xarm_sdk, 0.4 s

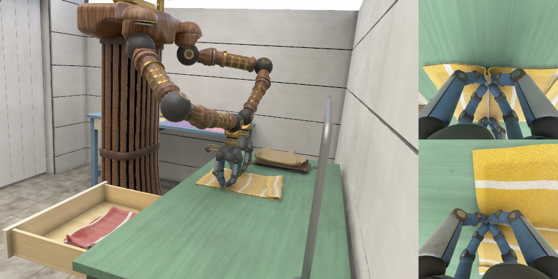R 501 -147 820, 0 -17 -99, 68 73 -12, 11, tips 0 -18 176, 16 -1 176, -1 13 175, -11 2 174. L 491 76 820, 1 -17 -98, 68 72 -12, 15, tips 0 18 175, 17 -1 175, 0 -16 175, -16 1 174. Base. Camera 928 -1515 1343, -35 91 -22, 93 37 7
right.set_servo_cartesian([500.6, -147.0, 820.0, -172.9, 6.9, 137.9])
right.set_gripper_position(48)
right.move_thumb(0.0, -17.7, 175.7)
right.move_index(15.8, -1.1, 175.6)
right.move_middle(-1.0, 13.0, 174.7)
right.move_ring(-11.2, 1.6, 173.7)
left.set_servo_cartesian([491.2, 76.0, 820.1, -172.9, 7.0, 137.5])
left.set_gripper_position(65)
left.move_thumb(0.0, 18.4, 175.4)
left.move_index(16.9, -1.3, 174.5)
left.move_middle(-0.3, -16.0, 174.7)
left.move_ring(-15.5, 0.8, 174.3)
base.move(0.0, 0.0, 0.0)

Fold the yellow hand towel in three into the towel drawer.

right.set_servo_cartesian([501.6, -147.2, 858.0, -172.9, 6.9, 137.9])
right.set_gripper_position(0)
right.move_thumb(0.0, -13.3, 173.3)
right.move_index(8.7, 0.1, 171.6)
right.move_middle(-0.3, 7.0, 171.5)
right.move_ring(-6.3, -0.3, 170.7)
left.set_servo_cartesian([491.9, 76.3, 858.5, -172.9, 7.0, 137.5])
left.set_gripper_position(2)
left.move_thumb(0.0, 14.4, 174.3)
left.move_index(10.8, 0.0, 171.5)
left.move_middle(-0.3, -9.4, 171.5)
left.move_ring(-9.9, -0.2, 171.2)
base.move(-0.1, 0.0, 0.0)
